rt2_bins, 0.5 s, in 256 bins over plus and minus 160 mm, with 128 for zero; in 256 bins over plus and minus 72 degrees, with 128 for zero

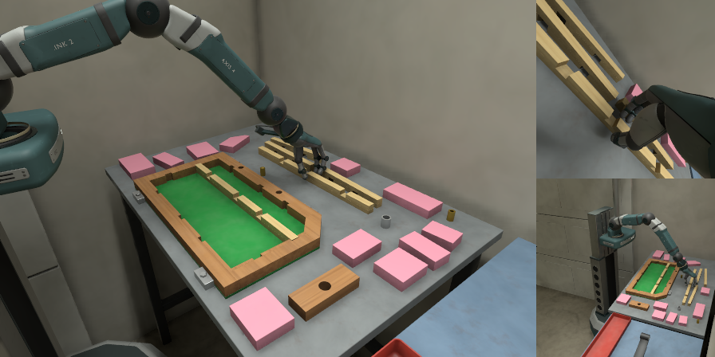R 761 -12 28, 4 -19 -98, 97 22 0, 31, tips 15 24 124, 21 69 126, 4 70 125. Base. Camera 297 -835 524, 33 82 -48, 92 -39 -5

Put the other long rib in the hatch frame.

0 128 128 124 128 128 128 191 128 132 128 128 123 128 128 124 129 128 128 128
